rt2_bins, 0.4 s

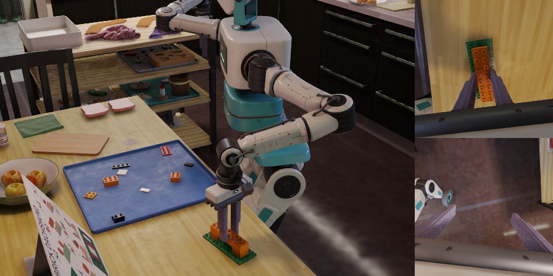R 170 -603 977, 0 0 -100, 0 -100 0, 128. L 194 557 805, 0 0 -100, 83 56 0, 30. Base. Camera 336 1656 1682, -7 -88 -46, -100 9 -2

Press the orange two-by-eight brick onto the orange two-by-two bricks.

0 128 128 128 128 128 128 0 128 128 130 128 128 128 163 128 128 128
